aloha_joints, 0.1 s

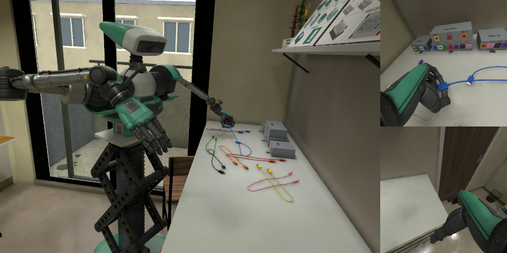R joints 67 106 -50 127 94 -54 57, 416 -336 321, 15 44 -88, 94 -34 0, 96, tips 15 -12 123, 21 106 124, 4 106 125, -13 107 122, -28 104 102. L joints 80 129 -113 98 114 -15 11, 210 674 71, 33 -24 -91, -59 -81 0, 6, tips 18 -31 106, 18 -61 108, 6 -44 67, -10 -40 60, -21 -39 54. Torso joints 341. Base. Camera 851 -860 568, -50 81 -29, 84 54 5
[1.402, 2.257, -1.965, 1.715, 1.995, -0.268, 0.189, 0.06, 0.018, -0.031, 0.106, 0.018, -0.061, 0.108, 0.006, -0.044, 0.067, -0.010, -0.040, 0.060, -0.021, -0.039, 0.054, 1.165, 1.852, -0.881, 2.221, 1.641, -0.937, 0.989, 1.00, 0.015, -0.012, 0.123, 0.021, 0.106, 0.124, 0.004, 0.106, 0.125, -0.013, 0.107, 0.122, -0.028, 0.104, 0.102, 0.341, 0.000, 0.000, 0.000]

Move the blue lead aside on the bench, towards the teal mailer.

[1.360, 2.352, -1.816, 1.806, 2.000, -0.364, 0.203, 0.04, 0.017, -0.032, 0.105, 0.019, -0.057, 0.106, 0.006, -0.045, 0.065, -0.010, -0.041, 0.060, -0.020, -0.040, 0.054, 1.165, 1.854, -0.881, 2.222, 1.642, -0.936, 0.988, 1.00, 0.015, -0.012, 0.123, 0.021, 0.106, 0.124, 0.004, 0.106, 0.125, -0.013, 0.107, 0.122, -0.028, 0.104, 0.102, 0.341, 0.000, 0.000, 0.000]
